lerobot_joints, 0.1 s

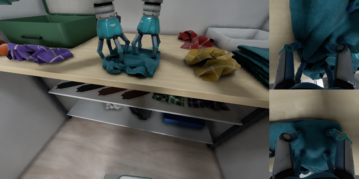R joints 92 5 -89 31 -76 75 9, 580 -1 823, 0 8 -100, -85 -53 -4, 79, tips 0 -46 123, 47 0 123, 0 46 122, -46 0 123. L joints 68 32 -58 81 -109 89 4, 526 113 823, 5 -10 -99, 59 -80 11, 68, tips 0 42 123, 42 0 124, 0 -39 123, -42 0 123. Torso joints 384. Base. Head 5 42. Camera 161 7 982, 74 7 -67, 9 -100 0
{"right_j1.pos": 91.8, "right_j2.pos": 5.4, "right_j3.pos": -88.6, "right_j4.pos": 30.5, "right_j5.pos": -75.6, "right_j6.pos": 75.4, "right_j7.pos": 8.8, "right_grip.pos": 63, "right_thumb_x.pos": 0.0, "right_thumb_y.pos": -46.4, "right_thumb_z.pos": 123.1, "right_index_x.pos": 47.5, "right_index_y.pos": 0.0, "right_index_z.pos": 122.7, "right_middle_x.pos": 0.0, "right_middle_y.pos": 46.2, "right_middle_z.pos": 122.3, "right_ring_x.pos": -46.4, "right_ring_y.pos": 0.0, "right_ring_z.pos": 123.0, "left_j1.pos": 68.0, "left_j2.pos": 32.1, "left_j3.pos": -57.6, "left_j4.pos": 81.5, "left_j5.pos": -108.7, "left_j6.pos": 88.6, "left_j7.pos": 4.2, "left_grip.pos": 54, "left_thumb_x.pos": 0.0, "left_thumb_y.pos": 41.9, "left_thumb_z.pos": 123.0, "left_index_x.pos": 42.1, "left_index_y.pos": 0.0, "left_index_z.pos": 123.7, "left_middle_x.pos": 0.0, "left_middle_y.pos": -39.4, "left_middle_z.pos": 122.7, "left_ring_x.pos": -41.9, "left_ring_y.pos": 0.0, "left_ring_z.pos": 123.3, "t1.pos": 384.3, "forward.pos": 0.0, "left.pos": 0.0, "turn_left.pos": 0.0, "pan.pos": 5.1, "tilt.pos": 41.9}

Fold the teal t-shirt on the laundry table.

{"right_j1.pos": 91.6, "right_j2.pos": 8.5, "right_j3.pos": -89.0, "right_j4.pos": 38.1, "right_j5.pos": -76.0, "right_j6.pos": 73.8, "right_j7.pos": 12.0, "right_grip.pos": 64, "right_thumb_x.pos": 0.0, "right_thumb_y.pos": -46.5, "right_thumb_z.pos": 123.1, "right_index_x.pos": 47.6, "right_index_y.pos": 0.0, "right_index_z.pos": 122.4, "right_middle_x.pos": 0.0, "right_middle_y.pos": 47.4, "right_middle_z.pos": 122.3, "right_ring_x.pos": -46.7, "right_ring_y.pos": 0.0, "right_ring_z.pos": 123.0, "left_j1.pos": 66.8, "left_j2.pos": 33.3, "left_j3.pos": -57.6, "left_j4.pos": 85.3, "left_j5.pos": -109.1, "left_j6.pos": 88.9, "left_j7.pos": 7.3, "left_grip.pos": 57, "left_thumb_x.pos": 0.0, "left_thumb_y.pos": 41.7, "left_thumb_z.pos": 123.0, "left_index_x.pos": 41.1, "left_index_y.pos": 0.0, "left_index_z.pos": 122.6, "left_middle_x.pos": 0.0, "left_middle_y.pos": -42.9, "left_middle_z.pos": 123.6, "left_ring_x.pos": -42.2, "left_ring_y.pos": 0.0, "left_ring_z.pos": 123.5, "t1.pos": 384.0, "forward.pos": -0.1, "left.pos": 0.0, "turn_left.pos": 0.0, "pan.pos": 5.0, "tilt.pos": 41.8}
